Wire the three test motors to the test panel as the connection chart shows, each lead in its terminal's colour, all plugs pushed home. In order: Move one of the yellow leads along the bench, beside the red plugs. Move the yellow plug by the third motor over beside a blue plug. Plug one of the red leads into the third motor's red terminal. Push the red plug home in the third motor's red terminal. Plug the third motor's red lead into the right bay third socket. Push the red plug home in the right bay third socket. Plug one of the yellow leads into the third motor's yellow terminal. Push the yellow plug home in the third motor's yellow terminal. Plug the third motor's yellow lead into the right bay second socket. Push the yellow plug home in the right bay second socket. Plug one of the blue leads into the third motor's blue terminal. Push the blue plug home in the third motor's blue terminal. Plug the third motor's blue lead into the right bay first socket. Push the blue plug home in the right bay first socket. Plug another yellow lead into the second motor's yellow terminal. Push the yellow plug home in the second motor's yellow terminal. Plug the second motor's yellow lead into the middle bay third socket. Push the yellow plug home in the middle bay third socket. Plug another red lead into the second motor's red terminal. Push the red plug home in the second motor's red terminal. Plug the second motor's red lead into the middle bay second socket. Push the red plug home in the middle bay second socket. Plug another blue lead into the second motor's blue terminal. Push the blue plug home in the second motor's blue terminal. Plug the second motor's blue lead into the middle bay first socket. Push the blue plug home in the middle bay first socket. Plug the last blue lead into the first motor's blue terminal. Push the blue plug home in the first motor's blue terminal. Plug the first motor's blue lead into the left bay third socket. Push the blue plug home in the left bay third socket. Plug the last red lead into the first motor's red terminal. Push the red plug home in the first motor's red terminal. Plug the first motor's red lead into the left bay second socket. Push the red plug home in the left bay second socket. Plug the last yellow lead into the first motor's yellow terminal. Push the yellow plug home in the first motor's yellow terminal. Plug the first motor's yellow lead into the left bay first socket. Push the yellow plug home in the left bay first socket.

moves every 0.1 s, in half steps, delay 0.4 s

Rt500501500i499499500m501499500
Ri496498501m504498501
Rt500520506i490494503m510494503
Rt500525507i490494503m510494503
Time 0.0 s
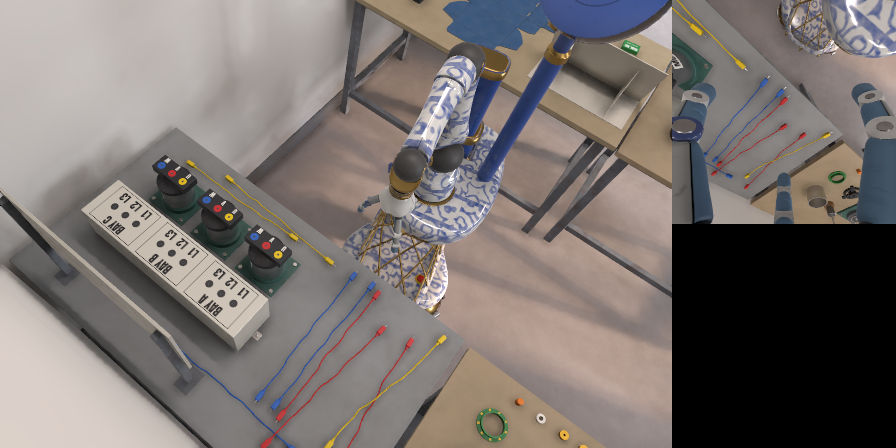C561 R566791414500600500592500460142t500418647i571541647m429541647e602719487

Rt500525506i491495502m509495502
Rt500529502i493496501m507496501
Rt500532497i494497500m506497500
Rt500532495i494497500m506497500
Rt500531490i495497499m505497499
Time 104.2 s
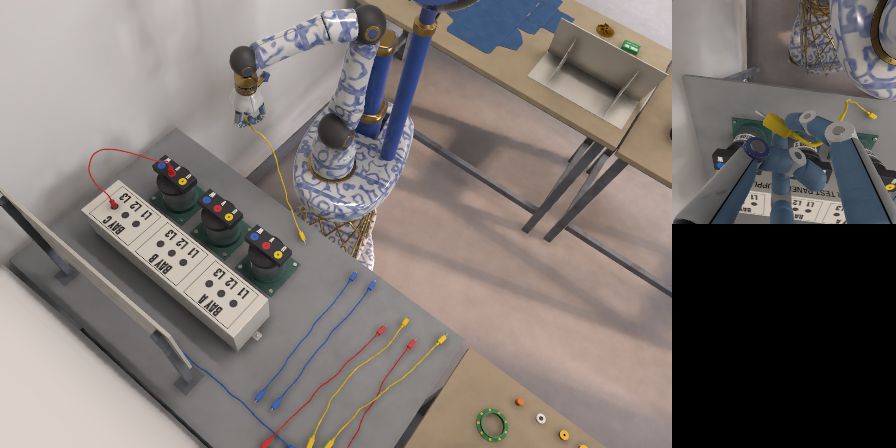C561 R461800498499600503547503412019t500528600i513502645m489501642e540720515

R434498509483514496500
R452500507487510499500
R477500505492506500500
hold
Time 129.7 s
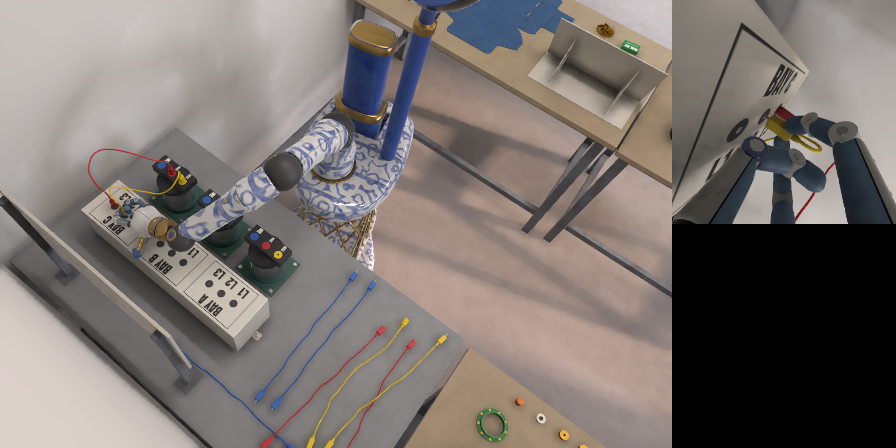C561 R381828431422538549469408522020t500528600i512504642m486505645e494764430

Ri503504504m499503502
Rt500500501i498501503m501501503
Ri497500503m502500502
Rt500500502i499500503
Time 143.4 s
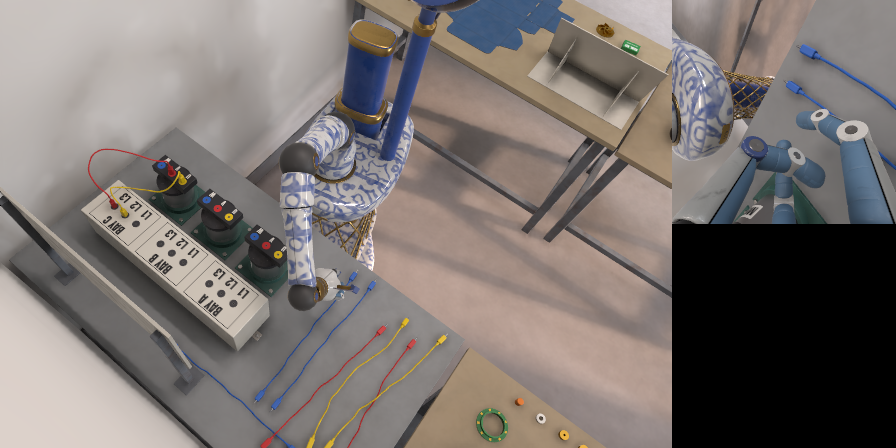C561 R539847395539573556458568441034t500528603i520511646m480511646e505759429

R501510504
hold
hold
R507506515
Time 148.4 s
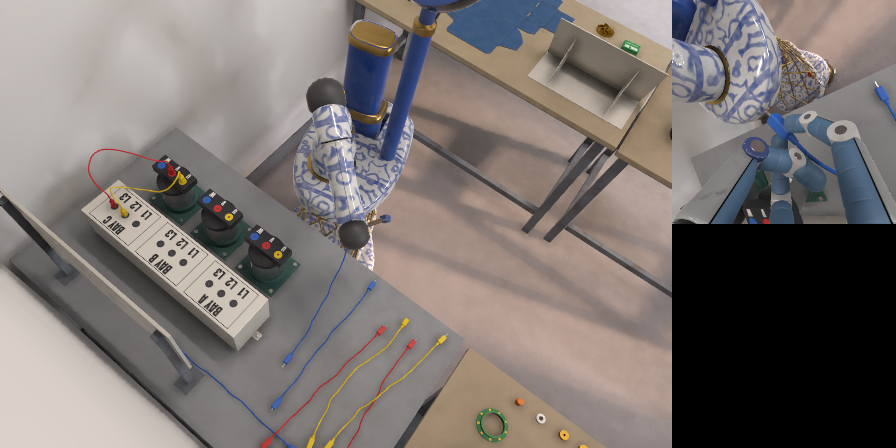C561 R543813423507585552490553416019t500528600i512502642m488501642e518728459

R424456572496470501500
R415472570498474500500
R409486570500476500500
R407494568500478500500
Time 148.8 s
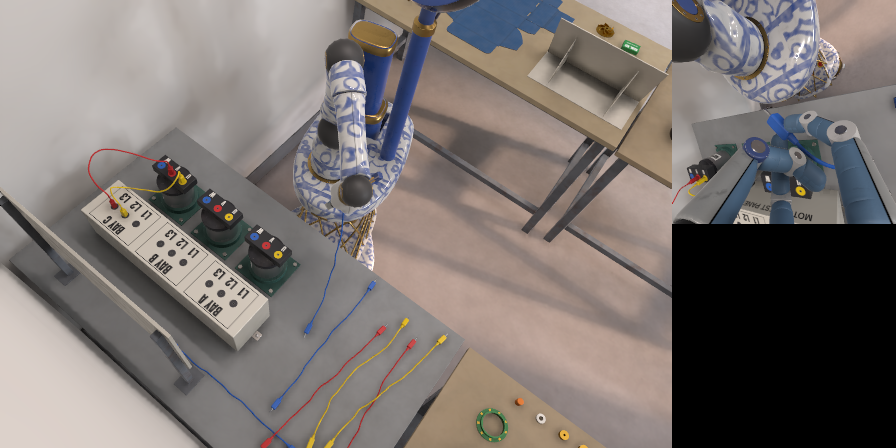C561 R531795439493589545514546412019t500528600i512502642m488501642e531718489

R407498568500480502500
R405500568500480502500
R404502567500480502500
R404502567498482500500e523508521
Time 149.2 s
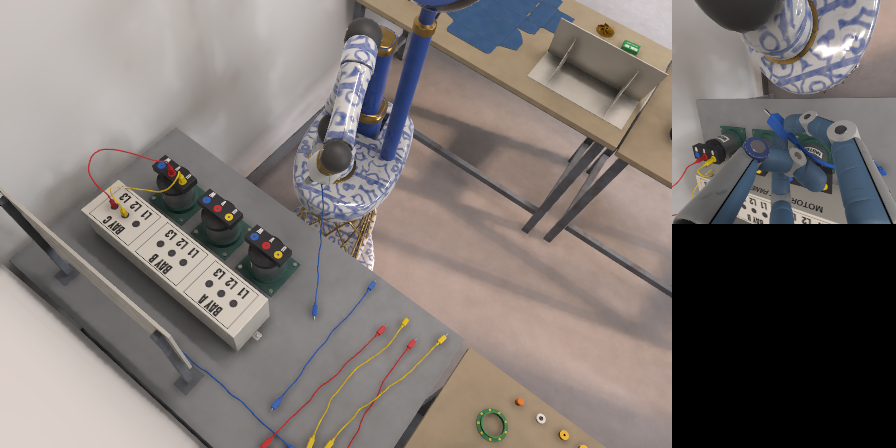C561 R515792451488590542528544414019t500528600i512502642m488501642e539719501

R404502567498484500500
R404504567496484501500
R404506567494486499500
R404506567491490496500
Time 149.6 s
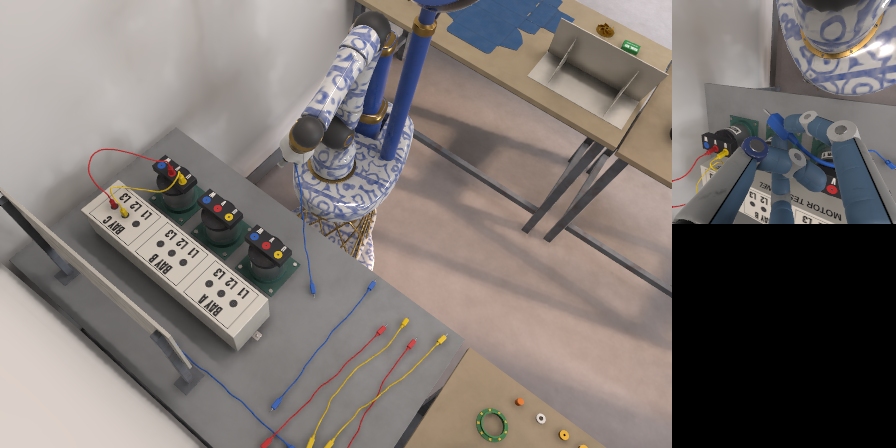C561 R493792467482591538541542419019t500528600i512502642m488501642e546721511

R404506565486492493500
R404508565484496491500
R408508564481500490500
R424506552484500491500
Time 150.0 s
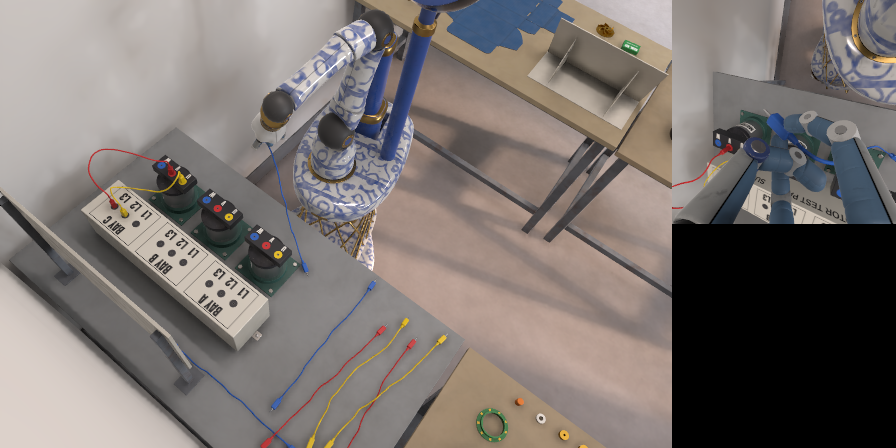C561 R475793479481593532548537421019t500528600i512502642m488501642e547721513

R443506539488500494500
R470502521494500499500
R487500507
hold
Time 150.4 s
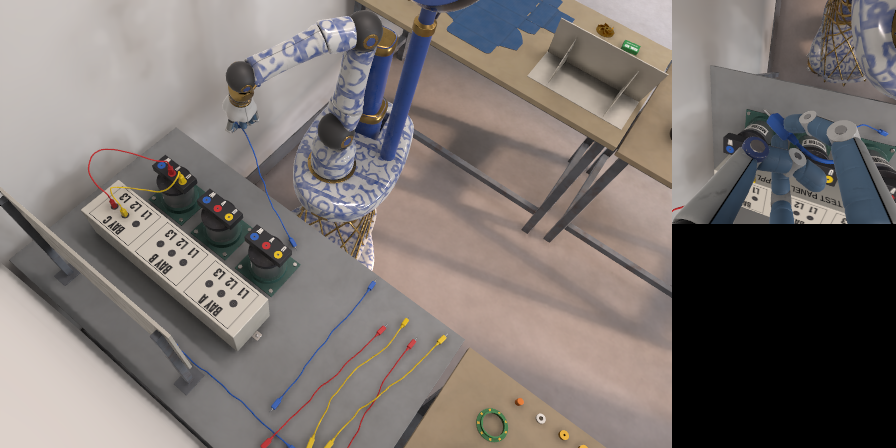C561 R457795491489598519552522418019t500528600i512502642m488501642e540719509

hold
hold
hold
hold
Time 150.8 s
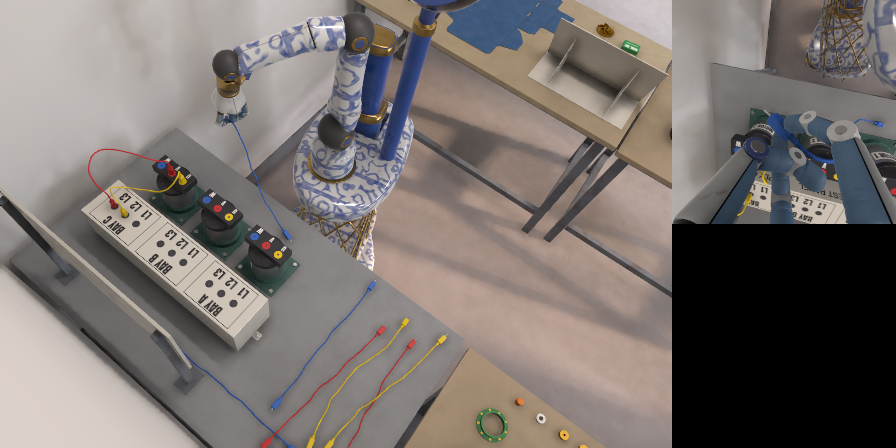C561 R451795495490598515553518417019t500528600i512502642m488501642e534719506

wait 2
R494508528495508497500
R486516556490516494500
R480522582488524492500
R474526596486528493500
R463522599482530492500
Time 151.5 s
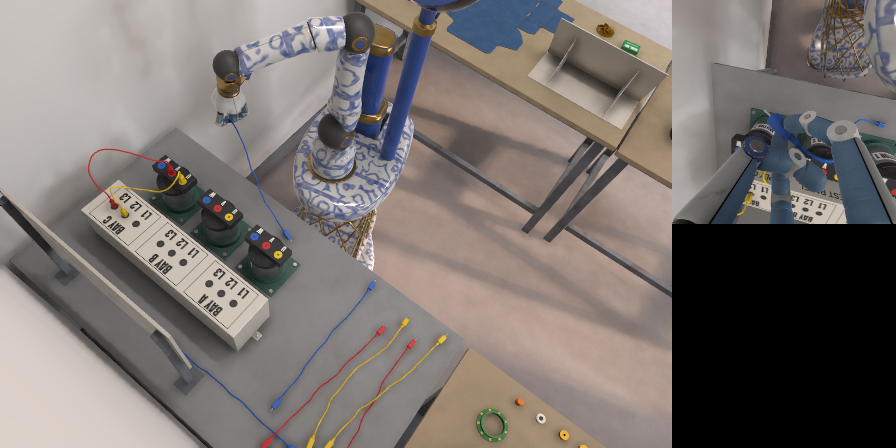C561 R451796497491599514551517416019t500528600i512502642m488501642e534718505

R449516591478530493500
R425504570476528493500
R408492545474524494500
R396488519472520496500
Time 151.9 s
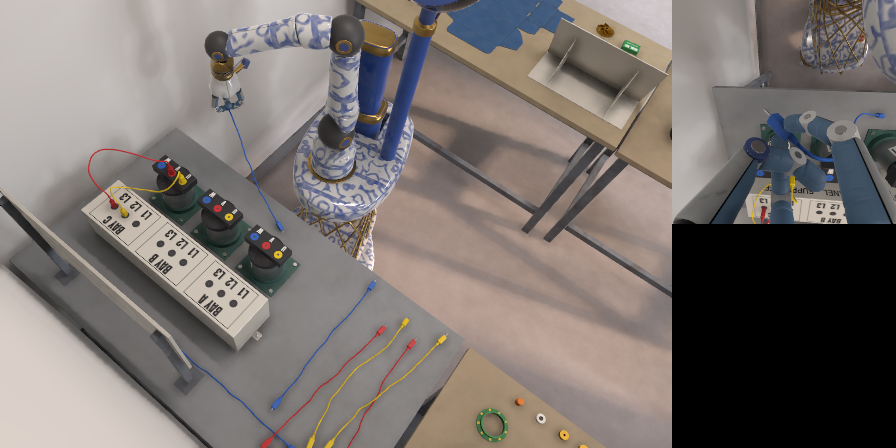C561 R445801515499600504535504406019t500528600i512502642m488501642e523718500

R396488495470516496500
R409496469467514497500
R425508449465514498500
R446520432463514498500
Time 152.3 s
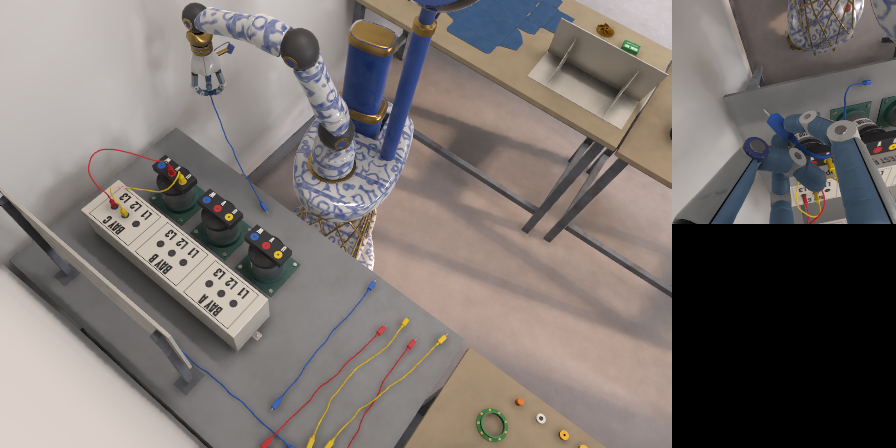C561 R430800525504599487519486403019t500528600i512502642m488501642e501723493

R459528419461512499500
R472536410459510499500
R479540404461508499500
R482542402461508499500
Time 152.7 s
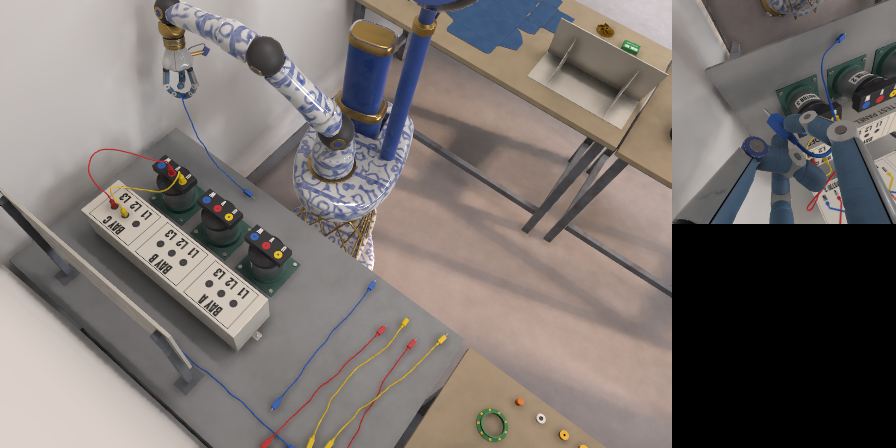C561 R411801516504592461507461408019t500528600i512502642m488501642e477736498

R482542403461508501500
R478538413467508501500
R473530424475504499500
R472524439484502500500
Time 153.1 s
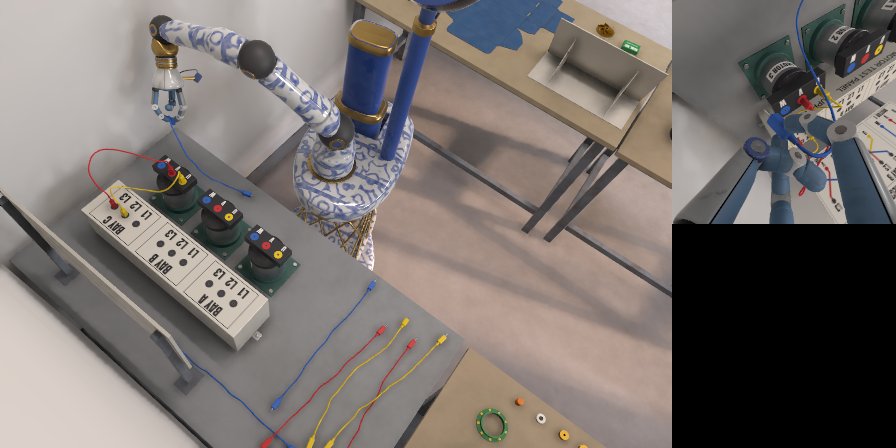C561 R406808499502580440502440420019t500528600i512502642m488501642e474739498

R473516453490502500500
R485506471
R497502488498500500500
R502500498
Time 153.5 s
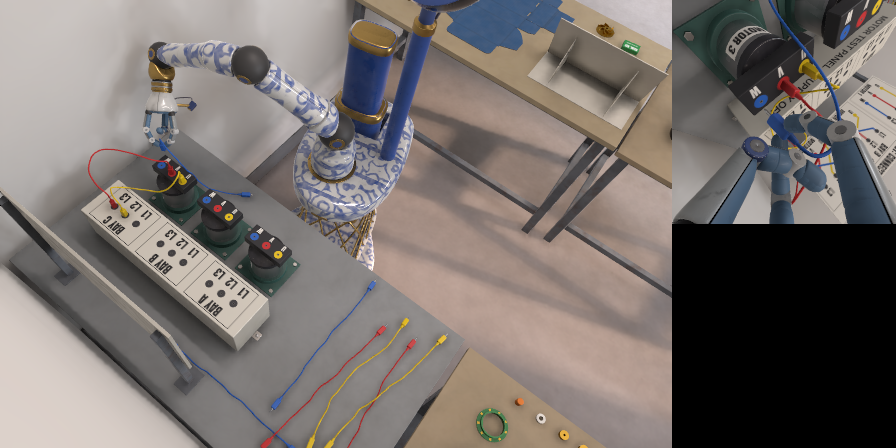C561 R399816481500565424499424435019t500528600i512502642m488501642e468745497

hold
R502502498
R504514499500500502500
R506524501501500504500
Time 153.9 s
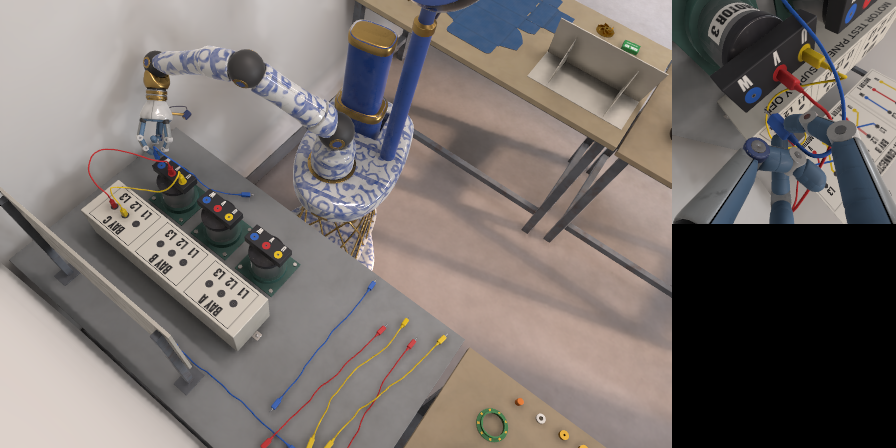C561 R397817477499563422499422437019t500528600i512502642m488501642e467746497

R506524501
R502520500
R500518500
R500516500
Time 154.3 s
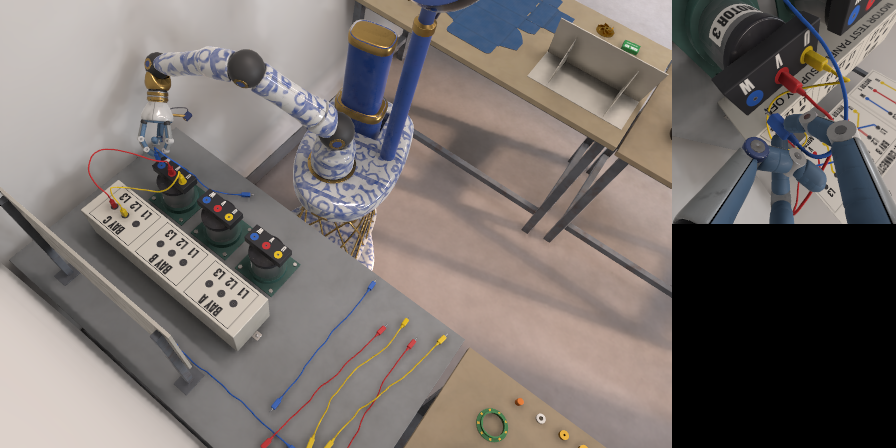C561 R398819477499563422500422437019t500528600i512502642m488501642e467746497

R500516500
R500516500
hold
R500502498
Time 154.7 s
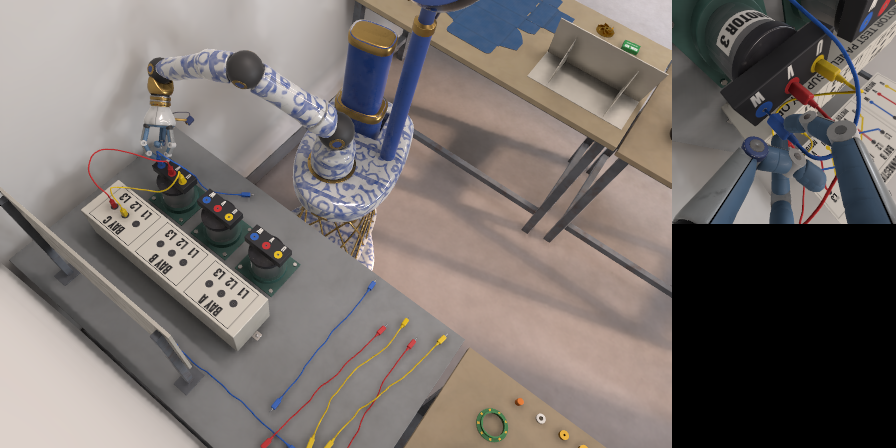C561 R398823477498563422500422437019t500528600i512502642m488502642e466747497

hold
hold
hold
Rt500500502i504503499m496503499
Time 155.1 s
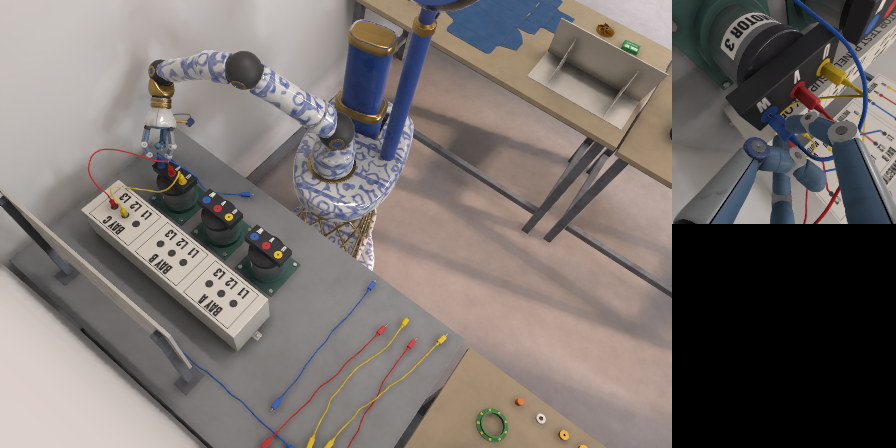C561 R398825477498563422500422437019t500528600i512503643m488503643e465748497

Ri507504499m493504499
hold
Rt500500501i507504498m493504498
Rt500500498i506505502m494505502
Ri503504504m497504504
